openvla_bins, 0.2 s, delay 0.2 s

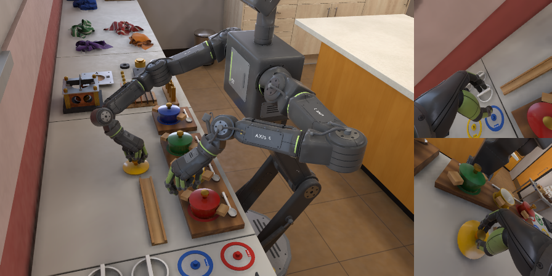R -282 84 1443, -4 82 56, 100 6 -1, 20, tips 15 30 124, 24 65 125, 7 65 124, -10 40 62, -21 39 56. L -63 141 1049, -4 83 56, 95 -14 27, 42, tips 15 -18 124, 24 -75 125, 6 -76 125, -10 -40 66, -21 -39 60. Base. Camera 936, 4 -83 -56

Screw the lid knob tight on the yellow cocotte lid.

128 129 129 126 185 167 12 128 128 128 128 128 128 128 128 128 128 128 127 128 128 127 128 128 128 128 128 128 113 128 128 128 128 128 128 128 128 128 128 128 128 128 128 128 128 128 128
